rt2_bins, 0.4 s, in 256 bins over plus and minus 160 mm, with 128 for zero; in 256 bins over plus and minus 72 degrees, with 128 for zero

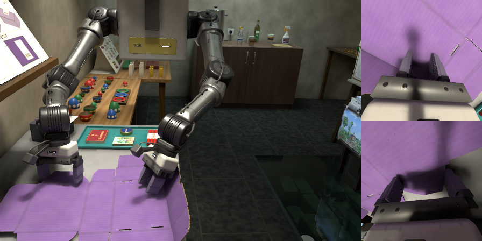R 685 -217 844, 13 3 -99, -16 -99 -5, 94. L 712 38 842, 25 -40 -88, -85 -53 0, 40. Base. Camera 1429 105 1340, -92 2 -38, 1 100 4

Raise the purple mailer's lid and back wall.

0 124 129 137 124 103 130 0 128 128 128 128 128 128 146 128 128 128
